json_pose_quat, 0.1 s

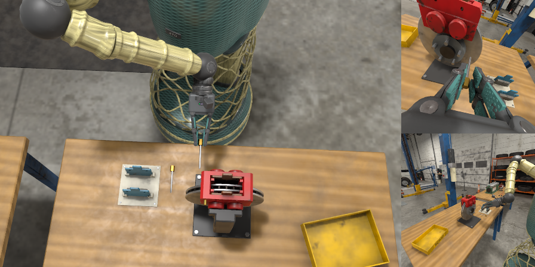R 487 253 212, 77 36 -54, 42 -91 0, 16. Base. Camera 889 468 1435, -32 -17 -93, -46 89 -1
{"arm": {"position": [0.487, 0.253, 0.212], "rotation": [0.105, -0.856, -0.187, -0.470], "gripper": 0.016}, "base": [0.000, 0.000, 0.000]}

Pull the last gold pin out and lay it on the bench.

{"arm": {"position": [0.500, 0.235, 0.163], "rotation": [0.102, -0.858, -0.186, -0.467], "gripper": 0.000}}
